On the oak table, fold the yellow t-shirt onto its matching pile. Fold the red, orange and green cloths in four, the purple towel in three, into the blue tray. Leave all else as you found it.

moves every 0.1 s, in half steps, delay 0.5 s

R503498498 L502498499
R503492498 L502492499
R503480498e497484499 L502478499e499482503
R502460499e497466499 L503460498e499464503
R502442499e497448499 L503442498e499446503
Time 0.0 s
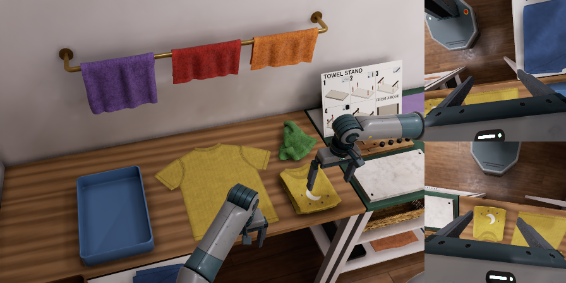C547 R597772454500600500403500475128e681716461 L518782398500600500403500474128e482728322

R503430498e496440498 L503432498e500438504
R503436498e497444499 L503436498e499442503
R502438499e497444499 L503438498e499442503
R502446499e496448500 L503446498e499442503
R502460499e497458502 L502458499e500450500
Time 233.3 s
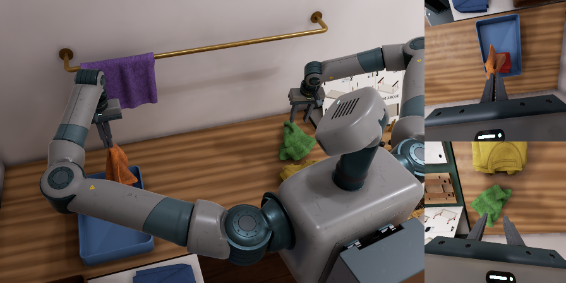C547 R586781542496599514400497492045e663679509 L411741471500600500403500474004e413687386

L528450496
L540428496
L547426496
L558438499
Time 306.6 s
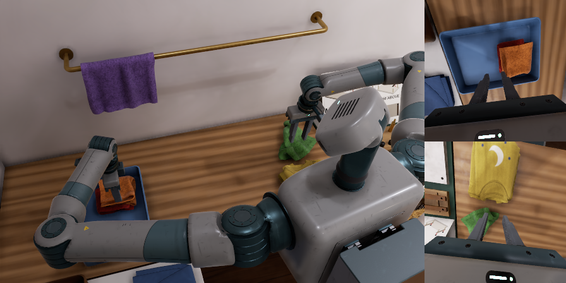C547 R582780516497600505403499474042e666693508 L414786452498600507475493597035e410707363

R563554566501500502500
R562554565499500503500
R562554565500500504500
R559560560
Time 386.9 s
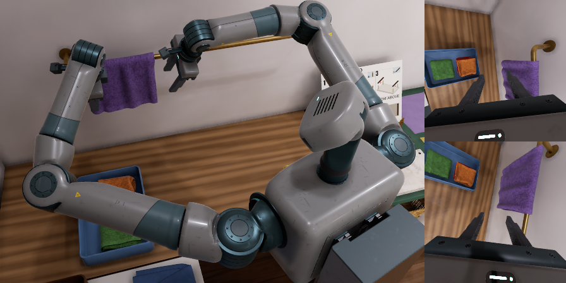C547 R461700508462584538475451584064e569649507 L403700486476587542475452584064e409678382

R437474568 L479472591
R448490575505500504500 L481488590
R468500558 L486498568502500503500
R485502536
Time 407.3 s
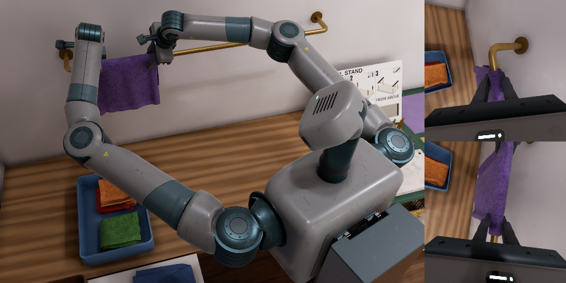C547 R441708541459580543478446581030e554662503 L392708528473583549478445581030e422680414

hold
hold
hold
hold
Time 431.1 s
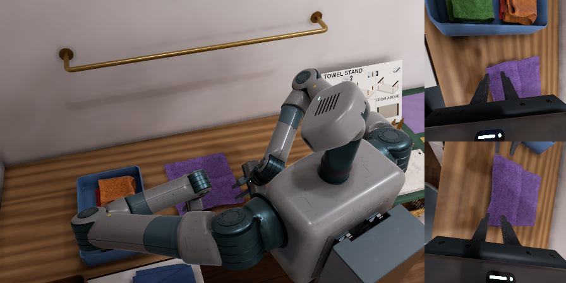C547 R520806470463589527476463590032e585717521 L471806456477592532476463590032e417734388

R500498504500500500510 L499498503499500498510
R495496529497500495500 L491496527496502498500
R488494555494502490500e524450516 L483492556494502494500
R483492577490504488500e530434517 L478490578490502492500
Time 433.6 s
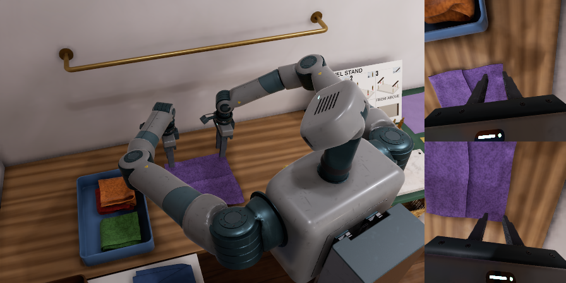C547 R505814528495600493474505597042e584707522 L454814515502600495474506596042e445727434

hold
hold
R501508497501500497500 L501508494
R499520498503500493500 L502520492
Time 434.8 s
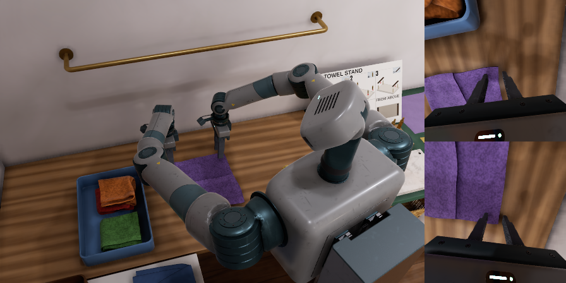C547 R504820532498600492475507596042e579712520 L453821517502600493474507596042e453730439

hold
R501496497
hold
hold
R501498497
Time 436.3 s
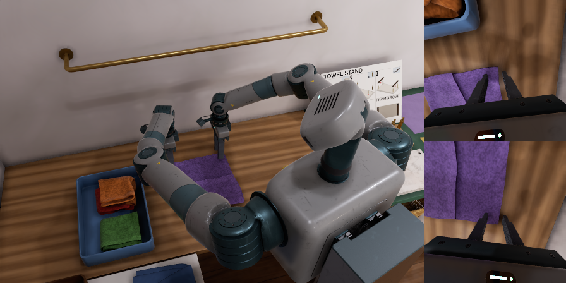C547 R504821531499600492475507596042e579713520 L453821517502600493474507596042e453730439

hold
hold
R503500493498500501497 L502502492498500501497
R504500488497500499500 L504502488497500499496
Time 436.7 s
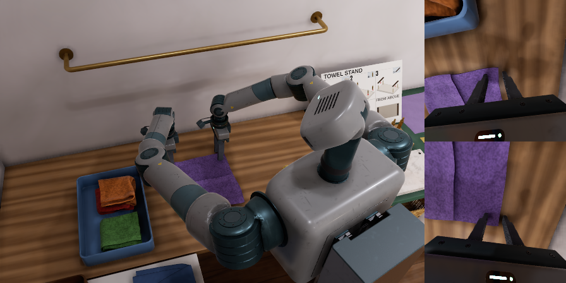C547 R504823531499600492474507596042e578714519 L453823517502600493474507596042e454731439

R506502484494500499500 L505502482494500499500
R505502482494500499497 L506502480494500499497
R506502480494500499500 L507502477493502497500
R506502480493500497497e490506495 L507502477493502497497
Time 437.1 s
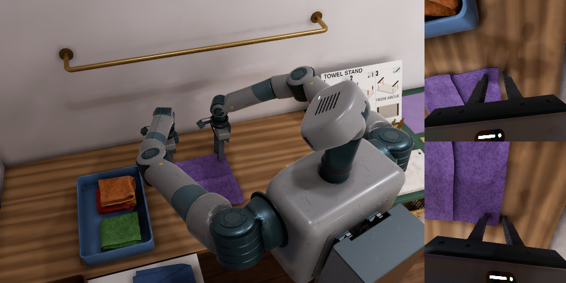C547 R504823531499600492475507596042e578715519 L453823517502600493474507596042e455732440

R505502482
R503502486494500499497 L505504485496500500497
hold
R502502492498500501497 L504504491497500499497
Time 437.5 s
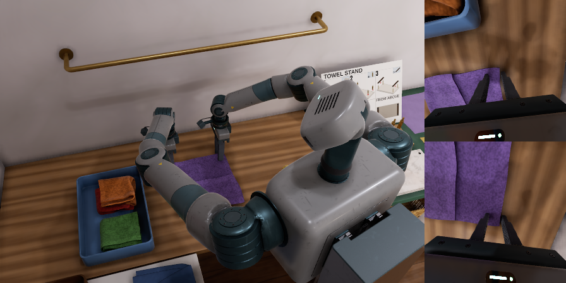C547 R505823530499600490475509596037e579715519 L453823516502600491474509596036e454732439

hold
R501502494500500500497 L502504492499500498497
hold
R501502494499500498497 L503504493497500499497
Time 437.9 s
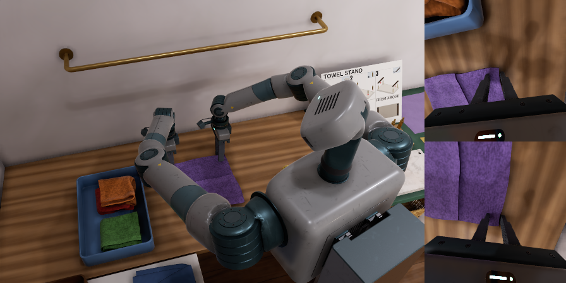C547 R505823529500599488475511596031e578714519 L454823514503599489475511596030e454732439

hold
R502502496498500501497 L501502494498500501497
hold
R502502499500500500497 L501502494500500500497
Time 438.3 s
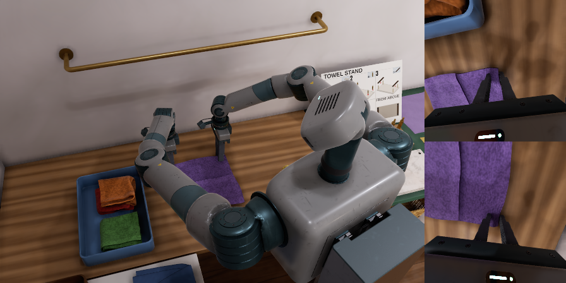C547 R505823528499599488475511596026e579714519 L454823514503599489475511596025e454732439

hold
R502502499500498500497 L501502494499500498497
hold
R500502500500500500497 L502502496500500500497
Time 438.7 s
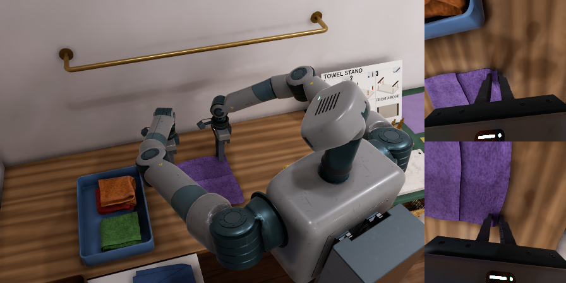C547 R505823528500599488475512596020e578715519 L454823514503599488475512596020e454732439

hold
R500502500502500499497 L501502497500500500497
hold
R501502502501500502497 L501504497500500500497
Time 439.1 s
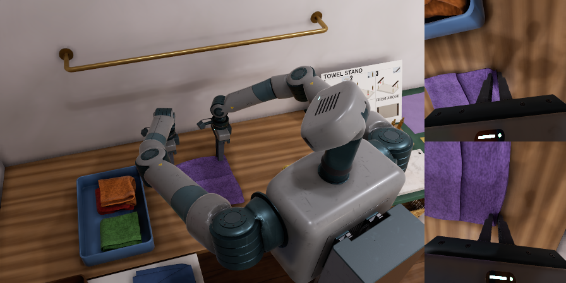C547 R505823527500599487474513596015e578715519 L454823513503599488474512596015e454732439

hold
hold
R503502498502500499497 L501502494501500502497
R503500498 L503500493
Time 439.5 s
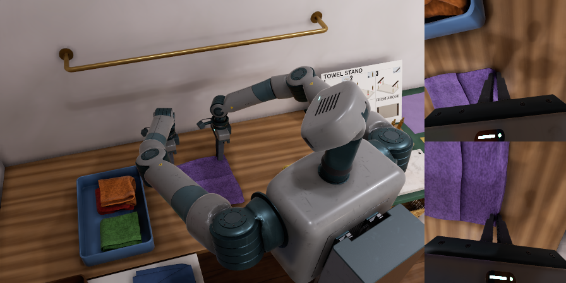C547 R505823527500599487474513596009e578715519 L454823513503599488474513596010e454732439

hold
R503500498
L501500494
R503500498501500502504
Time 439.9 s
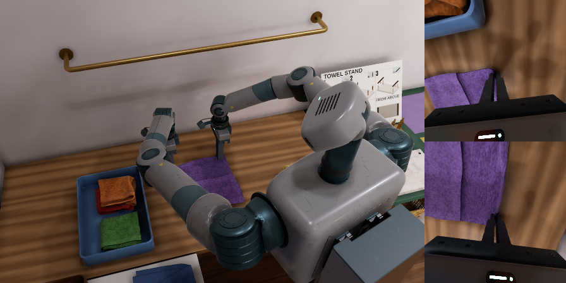C547 R505823527500599487474513596004e578715519 L454823513503599488474513596004e455732440

hold
hold
hold
hold
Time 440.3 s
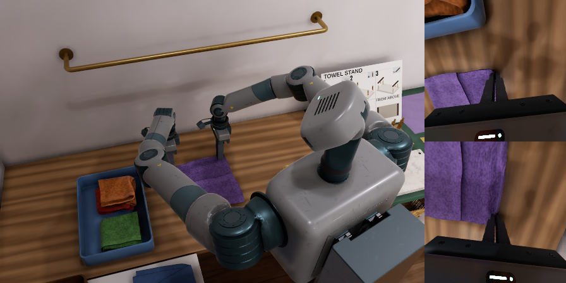C547 R505823527500599487475512596004e578715519 L454823513503599488474512596004e454732439

R505480492502500499500 L501480490502500499500e485488495
R506460487504500500500 L502462485504500500500e463478483
R505444482506500501500 L503444479506500501500
R508436479508500502500 L507436477508500502500
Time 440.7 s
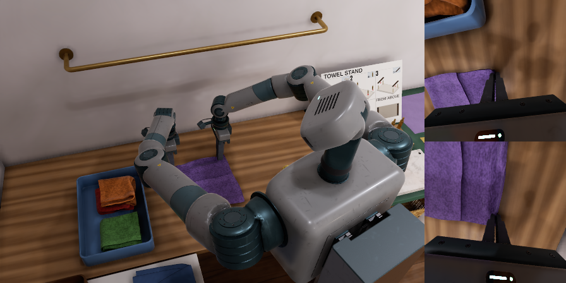C547 R505823527499599487474512596004e579714519 L454823513503599488474512596004e453732439

R509438473509500504500 L508438471511500502500
R512442466512500504500 L509442466511500502500
R511448462514500503500 L511446462514500503500
R513450461517500504500 L512448459515500502500
R514454455517500504500 L514452455517500504500
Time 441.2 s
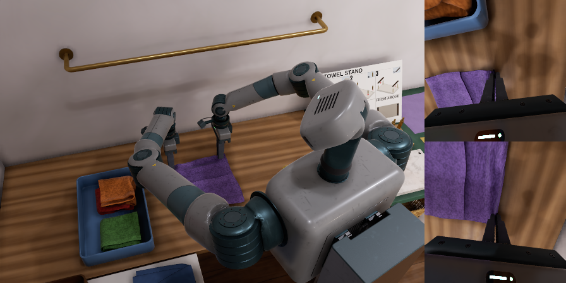C547 R506819526499599489474510596004e580710521 L454819512503599490474510596004e448729436

R515458453516500506500 L515458453517500504500
R516466447516500506500 L516466447517500504500
R518472446517500508500e500464500 L517472444517500504500e468500461
R519476443517500508500 L519476443517500504500e459498439
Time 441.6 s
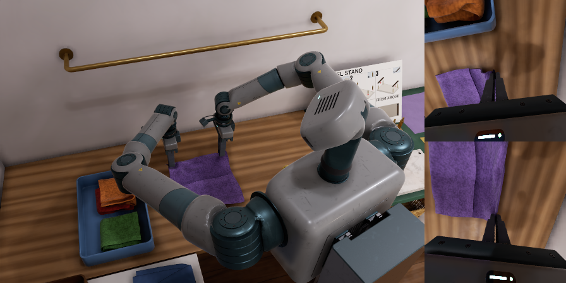C547 R507810522497600495474504597004e584701523 L456810507500600496474504596004e437726428

R518478442517500508500 L518480442519500504500e460498437
R519488441518500505500 L518488442519500504500
R518498442519500507500 L518498442519502504500
R519506443520498506500 L518506442519500504500
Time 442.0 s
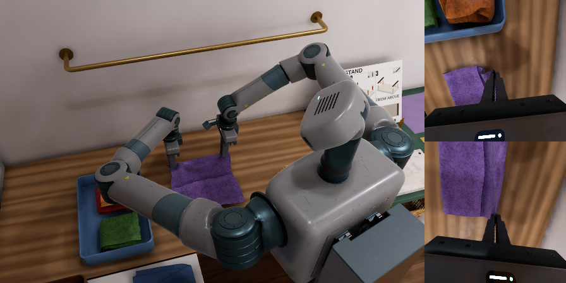C547 R509803515494600505474494596004e586694524 L458803500498600506474494596004e428724417

R519512443520498509500 L516512443520500506500
R517518444520498509500 L517518444520500506500
R516524447520500509500e465538489 L516524447520500506500e492520458
R516532450520500509500e460546485 L516530450520500506500e489532441
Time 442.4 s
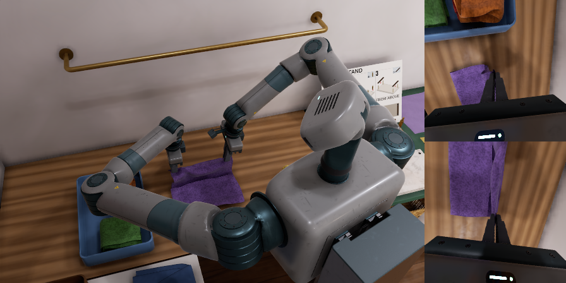C547 R512800506490599514475484595004e586689524 L460800491495599516474484595004e422723407

R514536455520500509500 L514536455522500505500
R514542458520500509500 L515542457521502503500
R513544461521498508500 L513544461522500505500
R512548466521498508500 L512548466522500505500
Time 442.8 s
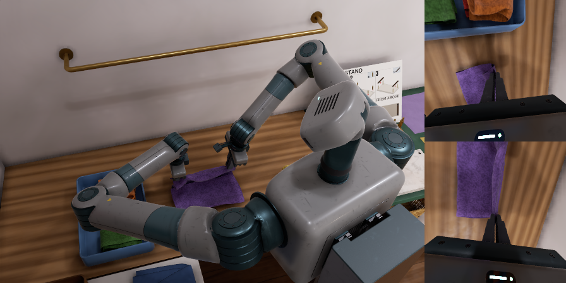C547 R514802497486596524475473593004e582692523 L463802482493596527475472593004e418726397

R511548472520498509500 L511548472520500506500
R507536481514500508500 L509534480515500505500
L505518490
hold
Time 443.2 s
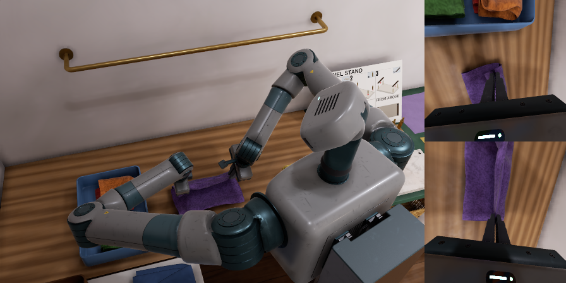C547 R516807490482593533476463590004e576700520 L464807476490593536476463590004e416732387

R503502498503500501500
hold
hold
hold
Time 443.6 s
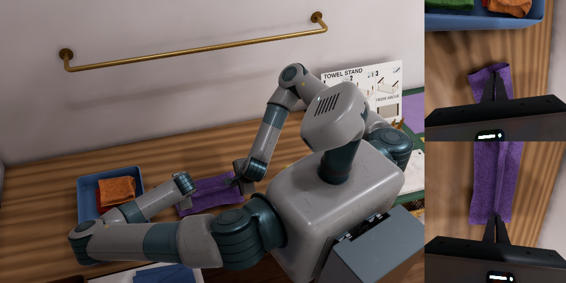C547 R518815485477587543477452585004e571712517 L466815470488588547477452585004e417739379

hold
hold
R504498502 L503498501
hold
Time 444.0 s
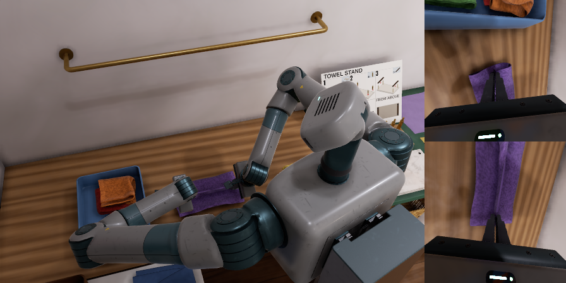C547 R518816484477586545478450584004e570713516 L466816470487587548478450584004e417740378

hold
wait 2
R505496490503500501500 L505496490503500501500
R509492480504500502500e487502494 L507492481
R511492472 L509492473506500501500
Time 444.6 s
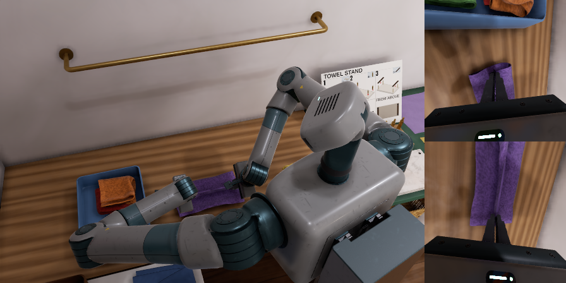C547 R518816485477586545478450584004e570713516 L466816470487587548477450584004e417740378

R511494469507500503500 L510494470507500503500
R511500469507500503500 L510500468507500503500
R510502470507498503500 L510502470507500503500
R508502479 L508502479
R504500488504500502500
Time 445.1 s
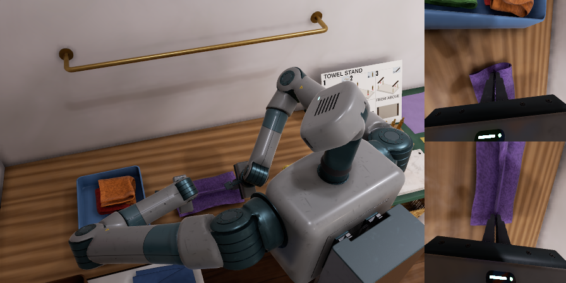C547 R518816484476586546478450583004e569714516 L467816469487586549478450583004e417740377

R504500495503500501500
hold
hold
hold
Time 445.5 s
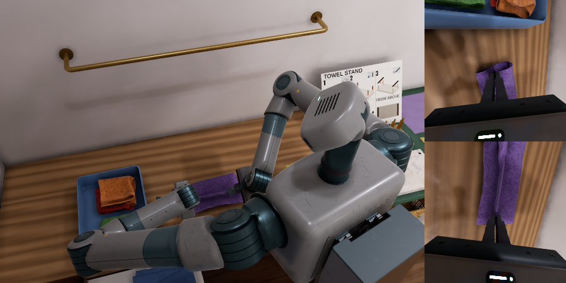C547 R520816479475584548478447582004e566717513 L468816464486585551478447582004e417741373

R502500506499500498500 L499500506
R500500514497500499500 L497500514497500499500
R498502523494500499500 L495502522494500499500
R496502524494500499500 L496502524
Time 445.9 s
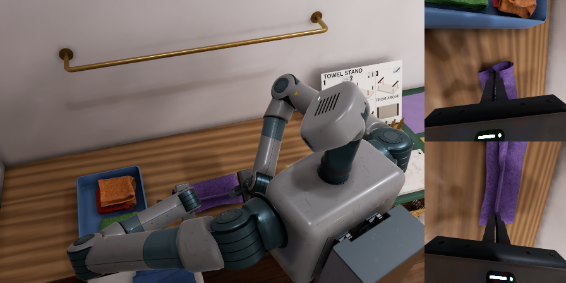C547 R520816477474583549478446581004e565718512 L468816463486584552478446581004e417742371

R497502518 L499500517
R499500510 L499498510
hold
L502498499500500500500
L502498499
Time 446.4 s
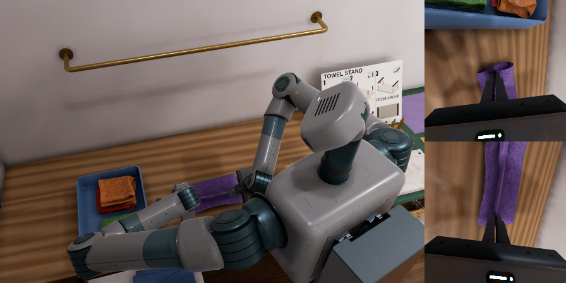C547 R519816479475584548478447582004e566717513 L468816465486585551478447582004e417742373

hold
R503498501500500500530 L501496502500500500530
R502494506 L500494507
R499490510 L500490512
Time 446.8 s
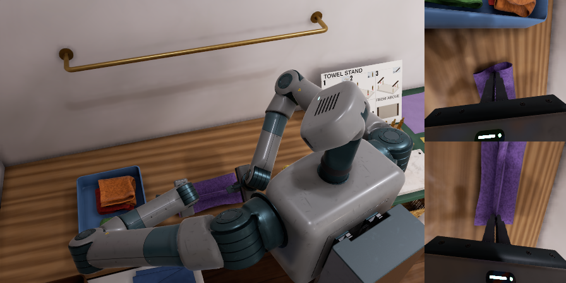C547 R519817482476585546478448583004e568716515 L467817467487586550478448583004e417741375

R499490510 L500492512
R500494507 L502494506
hold
hold
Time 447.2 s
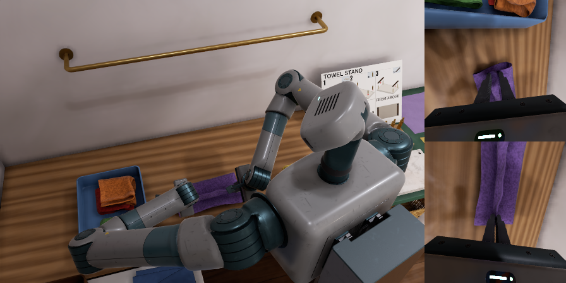C547 R519817482476585546478448583019e568716515 L467817467487586550478448583034e417741375

hold
R504498488492502498500e498488501 L504498488492500498500
R507498477484502494500e502484503 L507498477483500496500
R507498467477502491500 L507498467477500493500
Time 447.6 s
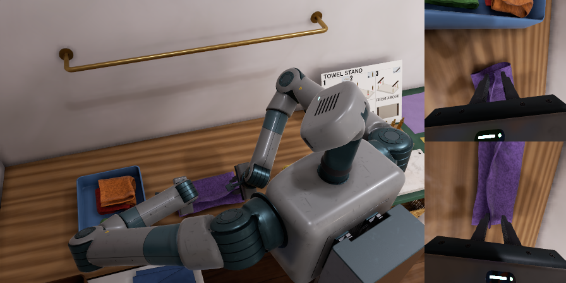C547 R518816483476585546478448583034e569714515 L467816469487586550478448583034e417741376

R510498463475502490500 L509498461474500493500
R511500458475502490500 L511498458472500494500
R512500455475502490500 L512498455475500494500
R512500452476500489500 L512498455475500494500
R511498453477500491500 L511498453477500493500
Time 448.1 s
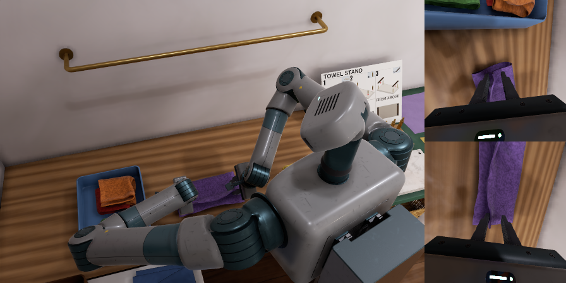C547 R519816482476586545478450584034e569713516 L467816468487587548478450584034e417740377

R511490458481500493500 L509490459481500496500
R509480466487500494500e499484503 L509478466485500495500
R508470471491500496500e498474504 L511470472489500498500e492476510
R509466477493500497500e497474502 L508466476492500498500
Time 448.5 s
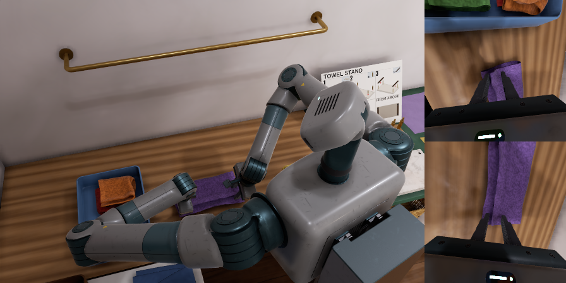C547 R520816477482592534476463590034e571711517 L468816462491593536476463590034e416737379

R506474484494500499500e499478503 L506474484
Re501488502
hold
L502496499498500501500
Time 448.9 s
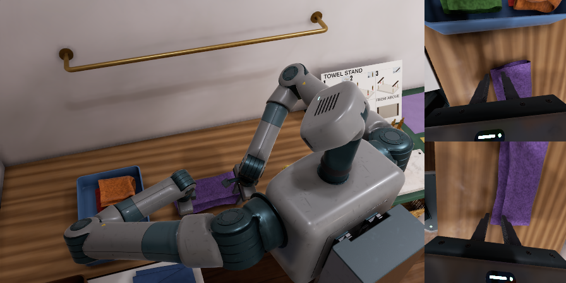C547 R521815469487597522475475594034e571710517 L469815454494597524475475594034e415734379

hold
hold
R510486501499500498500 L502494506498486497526
R518474503496502498500 L499490513497470492500
